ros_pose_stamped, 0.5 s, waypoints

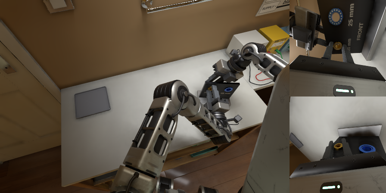R 580 -2 98, -7 43 -90, 14 -89 -44, 27. L 543 -6 95, 99 15 1, -4 29 -96, 29. Base. Camera 84 174 690, 52 15 -84, 22 -98 -4
right_pose: {position: {x: 0.5796, y: -0.0024, z: 0.0979}, orientation: {x: -0.972, y: -0.075, z: 0.018, w: 0.223}}
right_gripper: {position: 0.0266}
left_pose: {position: {x: 0.5429, y: -0.0061, z: 0.0949}, orientation: {x: -0.461, y: 0.533, z: -0.379, w: 0.599}}
left_gripper: {position: 0.0293}
base: {forward: 0.0000, left: 0.0000, turn_left: 0.000}

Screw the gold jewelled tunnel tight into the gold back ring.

right_pose: {position: {x: 0.5792, y: -0.0020, z: 0.0982}, orientation: {x: -0.972, y: -0.074, z: 0.017, w: 0.224}}
right_gripper: {position: 0.0011}
left_pose: {position: {x: 0.5425, y: -0.0068, z: 0.0940}, orientation: {x: -0.561, y: 0.430, z: -0.493, w: 0.508}}
left_gripper: {position: 0.0353}
base: {forward: 0.0001, left: 0.0000, turn_left: 0.000}
